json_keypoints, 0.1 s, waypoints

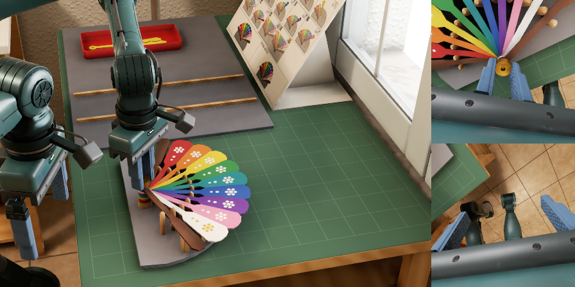R 386 -158 196, 0 0 -100, 0 -100 0, 110. L 450 103 73, 1 1 -100, -34 -94 -1, 22. Base. Camera 715 -800 808, -12 81 -58, 99 15 0
{"right": {"points": [385.7, -158.3, 316.3, 385.8, -93.1, 196.4, 385.7, -223.1, 196.2]}, "left": {"points": [448.7, 102.2, 193.0, 442.3, 83.6, 72.8, 456.7, 123.2, 73.3]}, "base": [0.0, 0.0, 0.000]}

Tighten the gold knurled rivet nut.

{"right": {"points": [385.4, -158.3, 316.5, 385.5, -93.1, 196.6, 385.4, -223.1, 196.4]}, "left": {"points": [449.6, 102.4, 193.3, 442.0, 96.5, 73.3, 456.9, 110.2, 73.4]}, "base": [0.1, -0.1, 0.000]}
